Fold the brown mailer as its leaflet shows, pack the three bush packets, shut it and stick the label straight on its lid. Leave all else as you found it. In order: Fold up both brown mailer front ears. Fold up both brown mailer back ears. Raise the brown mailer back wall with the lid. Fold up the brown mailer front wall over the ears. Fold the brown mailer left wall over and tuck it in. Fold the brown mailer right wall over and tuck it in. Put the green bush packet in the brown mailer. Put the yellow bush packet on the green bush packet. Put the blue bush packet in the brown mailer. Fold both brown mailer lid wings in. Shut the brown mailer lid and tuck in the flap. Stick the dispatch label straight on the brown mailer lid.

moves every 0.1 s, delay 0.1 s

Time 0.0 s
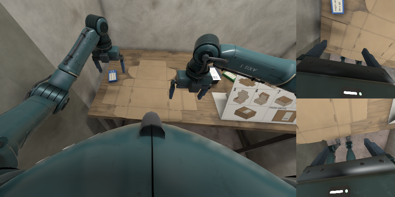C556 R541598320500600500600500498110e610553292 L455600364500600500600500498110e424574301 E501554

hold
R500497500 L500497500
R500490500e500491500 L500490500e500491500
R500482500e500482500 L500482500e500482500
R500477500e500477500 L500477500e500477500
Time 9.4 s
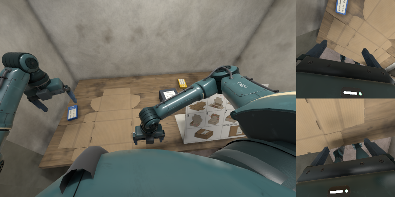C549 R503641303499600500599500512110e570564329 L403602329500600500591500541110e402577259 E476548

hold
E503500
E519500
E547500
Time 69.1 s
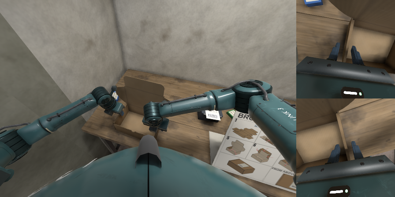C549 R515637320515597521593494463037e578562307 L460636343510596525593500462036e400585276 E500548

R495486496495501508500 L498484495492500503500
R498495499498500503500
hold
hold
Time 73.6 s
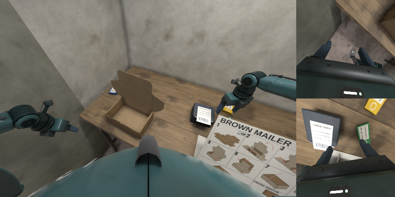C549 R609629339500600499599501512085e628547272 L401631311500597526600500498085e369546239 E500548

R549524490501495499500 L471499484501493500500
R545521489501497500500 L473498485501494500500
R528513493 L483499490
L494500497500499500500
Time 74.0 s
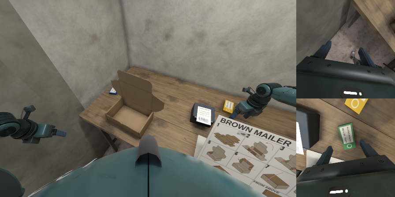C549 R629638336499600500598501518085e630551268 L390630305498596528600500508085e368533235 E500548

R500500501500500499500
hold
R500503500500500500489
R500518499
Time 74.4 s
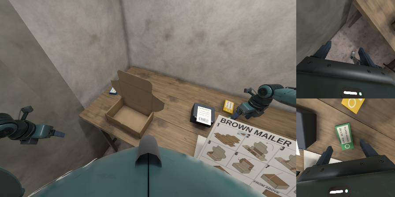C549 R629639336500600500598500518085e630551267 L389631305498596527600500508085e369531235 E500548

R499533499e493511511
R499537499500499500500
R500532500
R500524499
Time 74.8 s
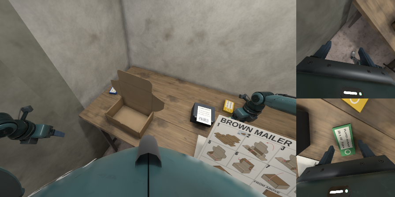C549 R629651335500600500598500519074e627555271 L389630305498596527600500508085e369531234 E500548

R499515500
R500507500
hold
R500500500
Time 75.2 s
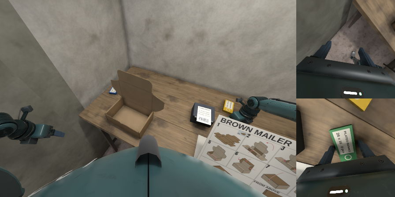C549 R629657335500600500598500519074e625559273 L389630305498596527600500508085e369531234 E500548

R500500500500500500470
hold
hold
hold
hold
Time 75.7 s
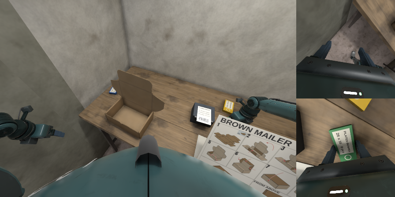C549 R629657335500600500598500519057e625559273 L389630305498596527600500508085e369531235 E500548

hold
R500498500
R500490500
R500481501
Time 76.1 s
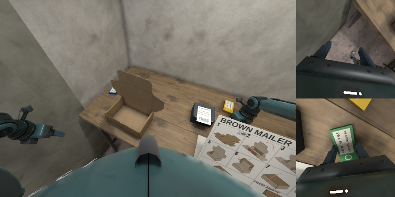C549 R629656335500600500598500519055e625559273 L389630305498596527600500508085e369531234 E500548

R500477500
R500477500
R499486500
R500495501
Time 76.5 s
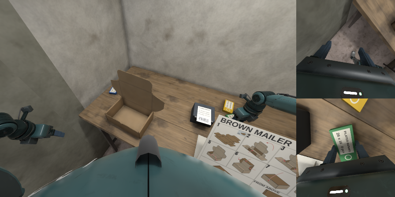C549 R629647335500600500598500519055e628554270 L389630305498596527600500508085e369531235 E500548

hold
R500499500
hold
R498497501
R488483505
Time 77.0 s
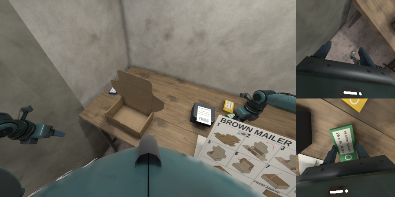C549 R629647335500600500598500519055e628554270 L389630305498596527600500508085e369531235 E500548

R476467509
R466461508500502500500e503483500
R461464504500505500500
R458468501500506499500
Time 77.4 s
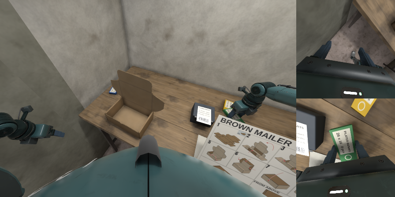C549 R620636338500600500598500518055e629549269 L389630305498596527600500508085e369531235 E500548

R456470498500506500500
R454472495500506500500
R454474493500507500500
R453476491500507500500
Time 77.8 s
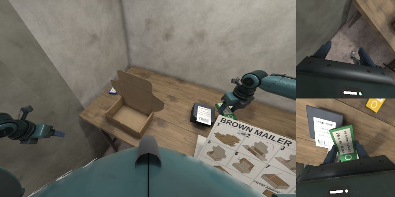C549 R601623337501600501600499509055e629546270 L389630305498596527600500508085e369531235 E500548

R453478489500506500500e494493512
R452480487499506500500
R451482486499506501500
R450485486500506501500
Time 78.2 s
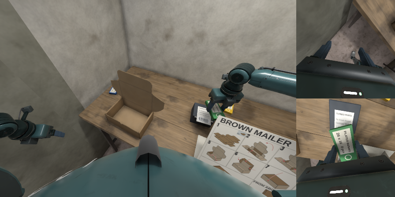C549 R581613332502600501600498499055e627544274 L389631305498596527600500508085e369531235 E500548

R450487486500507500500
R450490485500507500500e482499525
R449493486500506501500e479497527
R449496487500506501500
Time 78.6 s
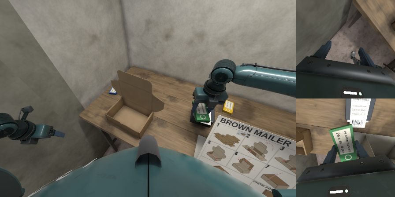C549 R560608325502600501599498489055e621543283 L389631305498596527600500508085e369531235 E500548

R448498488500506500500
R448502489499506500500
R448505492499506501500
R448508496500507501500
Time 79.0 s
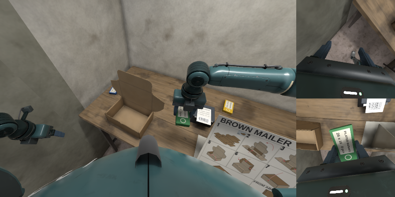C549 R537607320502600501598498480055e608544296 L389630305498596527600500508085e369531235 E500548

R448512500500507501500e454508525
R450516505500506501500
R452519509500506501500
R455523513500506501500
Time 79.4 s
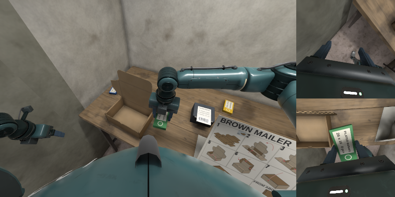C549 R515612319502600500596498471055e588548307 L389630305498596527600500508085e369531235 E500548

R458525518501506501500
R462528523501506501500
R466531526500507501500
R471534529500506501500
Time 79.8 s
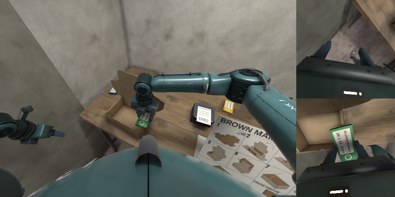C549 R496623326501600500593499462055e569556310 L389630305498596527600500508085e369531235 E500548

R476537529500506501500
R485543523501506500500e467519492
R493547516501506500500e473520490
R498543508
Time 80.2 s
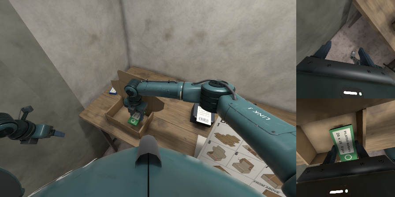C549 R485639337501600499588499453055e552565308 L389630305498596527600500508085e369531235 E500548

R501535503
R502525501
R502517501500500500512
R501509500
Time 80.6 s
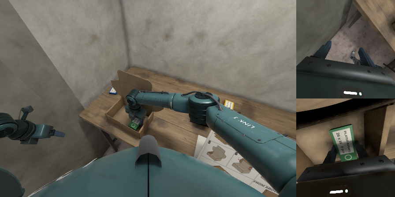C549 R485654339500600500587500451055e545572304 L389631305498596527600500508085e369531235 E500548

hold
hold
hold
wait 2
R500497500
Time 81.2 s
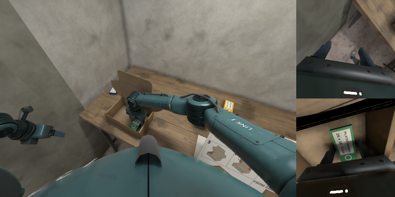C549 R485657339500600500587500451067e544573303 L389631305498596527600500508085e369531235 E500548

R500483501
R499467501500500500518
R497454499e514475513
R494448496500500500500e511472513
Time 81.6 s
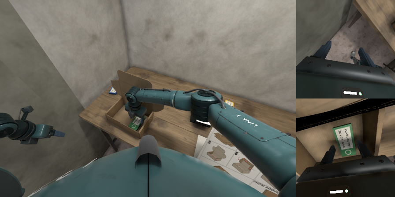C549 R485647339500600500587500451072e547570305 L389631305498596527600500508085e369531235 E500548

R494445493e510472511
R496446490e510473509
R505447490
R516450491500500500500
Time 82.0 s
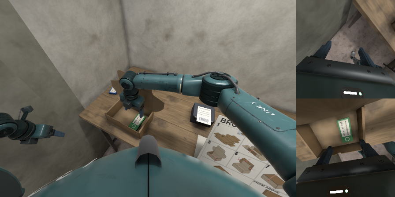C549 R483624336500600500587500451085e552558310 L389630305498596527600500508085e369531235 E500548

R528455493501500500500
R537462495503499499500
R545469498505498499500e545479498
R550475500505498499500e550482493
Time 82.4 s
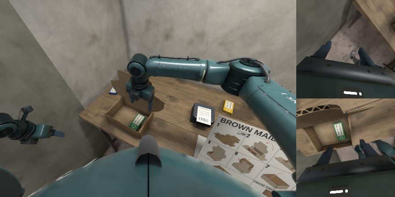C549 R496605333500600504587502451085e566549312 L389630305498596527600500508085e369531235 E500548

R553482502505498498500e549487489
R554488504506499498500e549489485
R555493504506499498500
R556495505506499498500 L500499500
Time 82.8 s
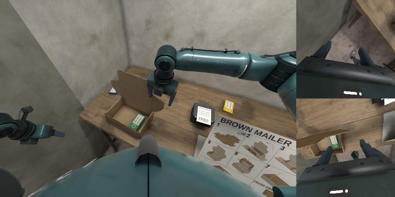C549 R519598334502599513589505454085e588541308 L389630305498596527600500508085e369531235 E500548

R556497506506499498500
R556500506505499498500
R555503507505499498500e540498468
R555505508506500498500e535499467
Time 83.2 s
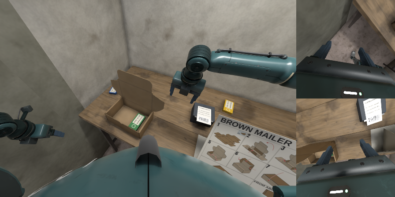C549 R543597337503598521589507456085e608541297 L389630305498596527600500508085e369531234 E500548

R555507508506500498500e533500465
R555510508505501497500e527502467
R554511509505501497500e523503468
R554512510505501497500e520502469
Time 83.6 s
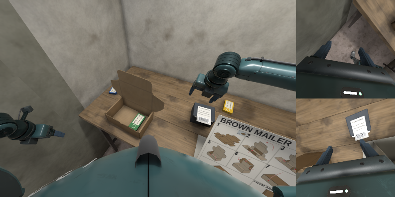C549 R566600341506595529589508456085e622541282 L389630305498596527600500508085e369531235 E500548

R554515510504501497500
R553516511504502497500
R552518511504502496500
R551520511504502496500
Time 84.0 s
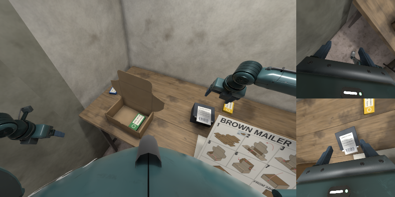C549 R589607346511593535589507455085e630543270 L389630305498596527600500508085e369531235 E500548

R550522511504502496500
R549523512504503496500
R548526513504503496500
R545529513504503496500e498506504
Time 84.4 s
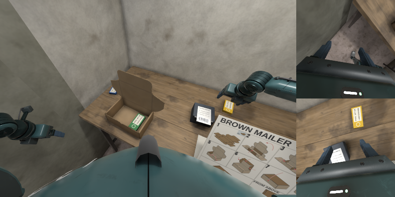C549 R611617351517590540588504452085e632545264 L389630305498596527600500508085e369531235 E500548

R542533514503503496500e496506508
R540535515504503495500
R535539515503503495500
R528540514503503496500
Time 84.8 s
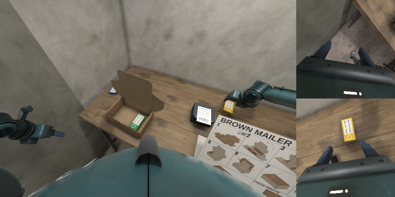C549 R629631357525587543586501448085e631548267 L389630305498596527600500508085e369531234 E500548

R515525510
R504509504
hold
hold
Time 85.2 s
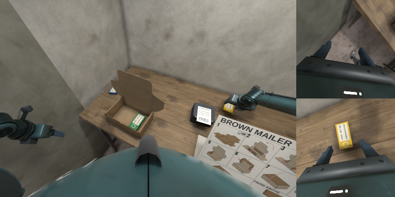C549 R635640361528585545585500447085e627554272 L389630305498596527600500508085e369531234 E500548

hold
hold
hold
R498500501
hold
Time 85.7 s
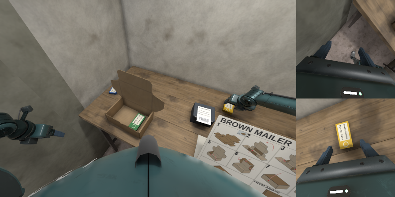C549 R635640361528585545585500447085e627554272 L389630305498596527600500508085e369531235 E500548

hold
hold
R505515507500500500489
R509529515
